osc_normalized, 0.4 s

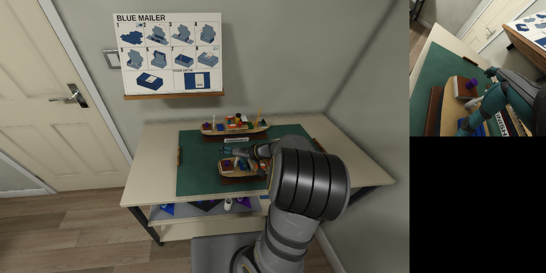R 423 -4 96, 12 16 -98, 59 78 21, 81, tips 13 -31 89, 18 110 89, 3 111 91. Base. Head -5 44. Camera 22 152 645, 72 -6 -69, -8 -100 0

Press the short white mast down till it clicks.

[-0.097, -0.243, 0.416, -0.071, 0.052, 0.006, -1.00, 0.000, 0.000, 0.000, 0.000, 0.000, 0.000, 0.000, 0.000, 0.000, 0.000, 0.000, 0.000, 0.000, 0.000]
